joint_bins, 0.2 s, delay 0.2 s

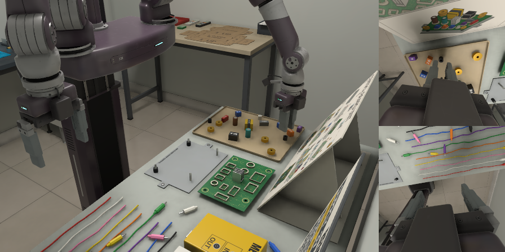R joints 45 20 21 112 1 26 -46, 299 -427 244, 0 1 -100, 0 -100 -1, 94. L joints 3 71 9 68 0 32 -24, 547 214 58, 0 0 -100, -35 -94 0, 21. Torso joints 827. Base. Camera 833 -740 606, -50 71 -50, 82 57 -2

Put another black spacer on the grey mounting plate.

128 128 128 128 128 128 128 255 128 128 128 128 128 128 128 58 128 128 128 128
